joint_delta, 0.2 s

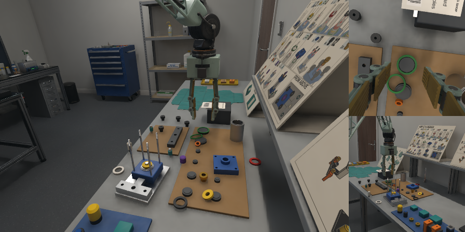R joints -25 52 76 0 52 135, 881 391 898, 0 0 -100, 94 -35 0, 68. Torso joints 99. Camera 707 -368 1248, 6 91 -42, 99 -9 -5

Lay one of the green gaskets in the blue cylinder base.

R500515506500479500500
